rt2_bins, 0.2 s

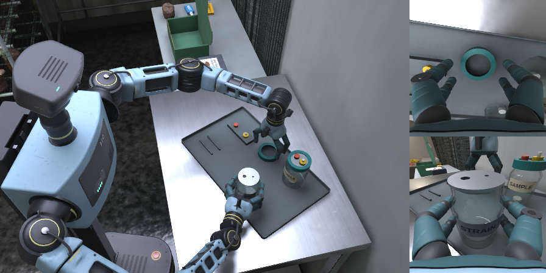R 524 126 64, 24 96 -17, 97 -24 -1, 72, tips 19 -44 131, 19 44 131, -19 44 131, -19 -44 131. L 594 311 53, 0 0 -100, 77 -64 0, 83, tips 19 50 131, 19 -49 131, -19 -49 131, -19 49 131. Base. Camera 482 -522 1118, -9 62 -78, 99 13 -1

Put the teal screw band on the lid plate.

0 128 128 128 128 128 128 127 128 144 123 128 105 117 128 106 117 128 151 117 128 128 122 128 128 128 65 128 128 128 128 128 128 128 128 128 128 128 128 128 128 128
